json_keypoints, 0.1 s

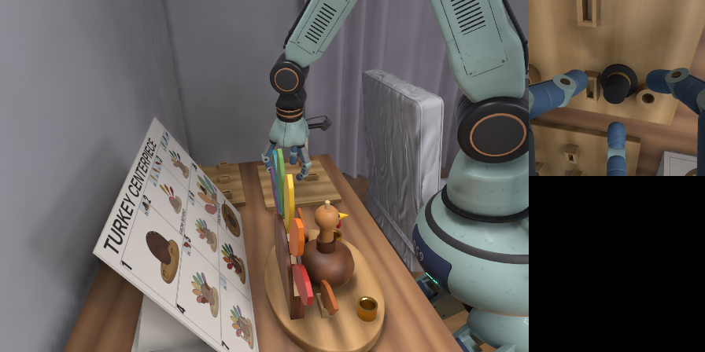R 301 -225 76, 0 -18 -98, 44 88 -17, 57, tips 0 -36 147, 31 18 147, -32 18 146. Base. Camera 427 559 481, -7 -88 -47, -99 11 -6
{"arm": {"points": [300.5, -203.3, 194.1, 283.8, -259.2, 82.5, 317.4, -191.5, 69.8], "thumb": [0.0, -36.2, 146.9], "index": [31.4, 18.2, 146.6], "middle": [-31.8, 17.9, 146.4]}, "base": [0.0, 0.0, 0.000]}

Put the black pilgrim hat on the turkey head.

{"arm": {"points": [306.9, -205.4, 191.5, 288.8, -263.1, 81.0, 326.5, -197.8, 67.3], "index": [32.3, 18.9, 146.6], "middle": [-31.9, 17.9, 146.3]}, "base": [0.0, -0.1, 0.000]}
